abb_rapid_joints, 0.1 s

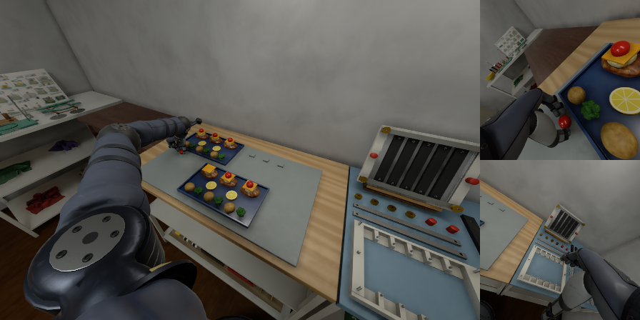R joints 130 51 -74 135 104 -102 86, 334 -152 370, 0 0 -100, 100 0 0, 96, tips 15 -12 123, 21 106 124, 4 106 125, -13 107 122, -28 104 102. L joints 85 73 -110 51 65 -61 84, 459 778 31, 0 0 -100, 1 -100 0, 27, tips 15 -25 125, 24 -65 126, 6 -69 125, -10 -41 66, -21 -39 59. Torso joints 660. Base. Camera 115 56 562, 59 50 -64, 65 -76 0
T_ROB_R: MoveAbsJ [129.5,50.7,-73.6,135.2,104.4,-101.7,86.2], vmax, fine, tool0;
T_ROB_R: g_MoveTo 96.0;
T_ROB_R: Set_thumb [14.9,-12.1,123.1];
T_ROB_R: Set_index [21.1,105.7,124.2];
T_ROB_R: Set_middle [4.0,106.3,125.3];
T_ROB_R: Set_ring [-12.5,106.7,121.6];
T_ROB_R: Set_little [-28.1,104.4,102.2];
T_ROB_L: MoveAbsJ [85.2,72.8,-109.5,50.9,65.1,-60.7,83.6], vmax, fine, tool0;
T_ROB_L: g_MoveTo 27.5;
T_ROB_L: Set_thumb [15.2,-24.6,124.8];
T_ROB_L: Set_index [24.2,-65.5,126.1];
T_ROB_L: Set_middle [6.1,-68.7,125.5];
T_ROB_L: Set_ring [-9.8,-40.6,65.9];
T_ROB_L: Set_little [-21.4,-39.3,59.3];
Set_torso [659.7];
Set_base [0.0,0.0,0.0];

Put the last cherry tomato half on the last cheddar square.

T_ROB_R: MoveAbsJ [129.5,50.6,-73.6,135.2,104.4,-101.7,86.3], vmax, fine, tool0;
T_ROB_L: MoveAbsJ [84.5,72.6,-109.5,50.7,65.3,-60.0,83.9], vmax, fine, tool0;
T_ROB_L: g_MoveTo 17.2;
T_ROB_L: Set_thumb [15.2,-29.6,124.8];
T_ROB_L: Set_index [24.2,-57.5,126.1];
T_ROB_L: Set_middle [6.1,-63.7,125.5];
T_ROB_L: Set_ring [-9.8,-40.6,65.4];
T_ROB_L: Set_little [-20.7,-39.2,58.7];
